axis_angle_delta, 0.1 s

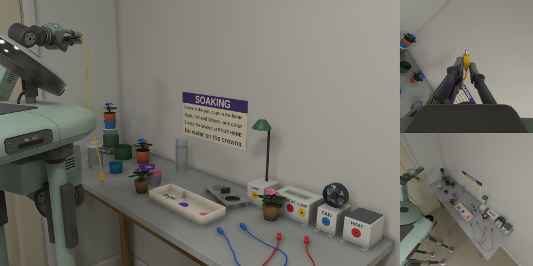R 601 249 637, 100 -1 0, -1 -56 83, 13. Base. Camera -543 -851 603, 88 43 -23, 44 -90 0

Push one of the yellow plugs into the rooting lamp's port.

position: 0.0 0.0 0.0; gripper: 0.0
